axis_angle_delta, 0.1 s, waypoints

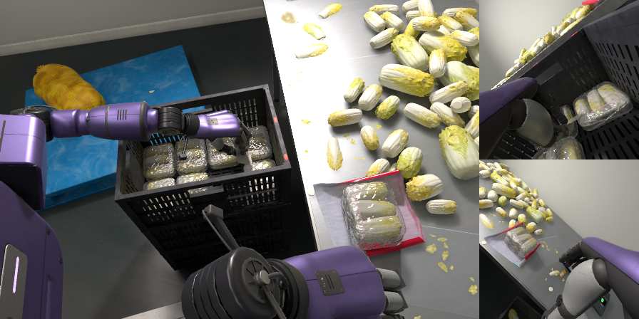R 662 -65 1114, 0 0 -100, 100 0 0, 168, tips 26 -19 216, 37 182 218, 7 183 219, -22 184 213, -49 181 180. L 628 670 637, 26 -1 -96, -96 -1 -26, 3, tips 26 -67 217, 37 -94 219, 7 -97 219, -21 -89 211, -48 -95 191. Camera 540 -202 1822, 5 57 -82, 96 -25 -11

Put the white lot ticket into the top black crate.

right position: 0.0 0.0 0.0; rotation: 0.43 -0.89 -0.13 0.1; thumb: 0.0 0.0 0.0
left position: -0.6 0.0 1.0; rotation: 0.30 0.95 0.07 1.1; gripper: 1.4; thumb: 0.0 0.6 0.0; index: 0.0 -1.1 0.1; middle: 0.0 -0.8 0.0; ring: 0.0 -0.9 0.0; little: 0.0 -0.8 0.0
